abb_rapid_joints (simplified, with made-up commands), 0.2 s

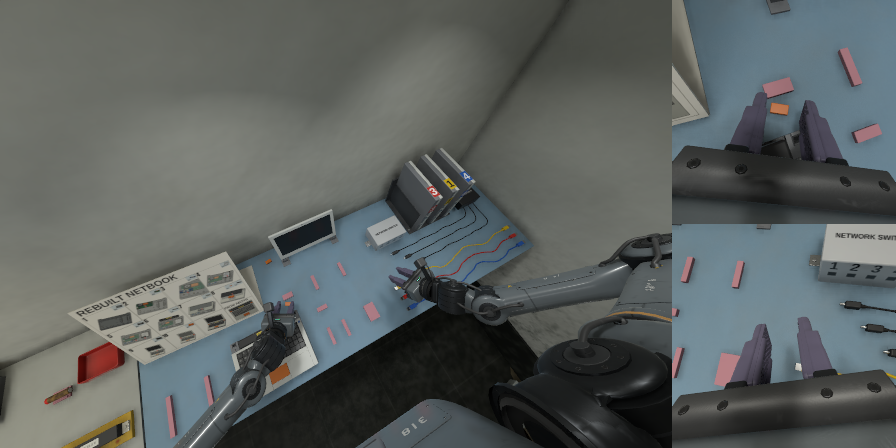R joints 14 80 -89 125 29 -29 -124, 301 -306 138, 64 20 -74, 31 -95 0, 30. L joints 14 39 -73 103 12 -42 -136, 394 82 64, 59 -30 -75, -45 -89 -1, 36. Torso joints 588. Base. Camera 217 -29 902, 41 -21 -89, -45 -89 0
T_ROB_R: MoveAbsJ [13.5,80.1,-88.7,125.3,29.0,-28.8,-124.4], v10, fine, tool0;
T_ROB_R: g_MoveTo 30.2;
T_ROB_L: MoveAbsJ [13.7,39.3,-73.3,103.4,12.3,-42.1,-135.9], v10, fine, tool0;
T_ROB_L: g_MoveTo 36.2;
Set_torso [588.4];
Set_base [0.0,0.0,0.0];

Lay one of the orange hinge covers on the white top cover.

T_ROB_L: MoveAbsJ [14.7,37.2,-73.3,98.6,10.5,-39.2,-135.3], v100, fine, tool0;
Set_base [0.0,0.1,0.0];
